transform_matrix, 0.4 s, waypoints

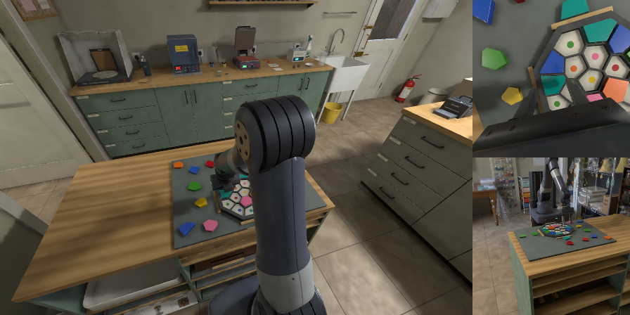R 501 34 916, 27 0 -96, 3 -100 1, 59. Base. Camera 21 129 1532, 72 -22 -66, -29 -96 0
matrix: 0.964 0.031 0.265 0.501 0.032 -0.999 0.000 0.034 0.265 0.009 -0.964 0.916; gripper: 0.059
base: 0.000 0.000 0.000

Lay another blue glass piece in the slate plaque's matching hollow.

matrix: 0.841 0.523 0.141 0.454 0.528 -0.849 0.001 0.121 0.121 0.074 -0.990 0.926; gripper: 0.064
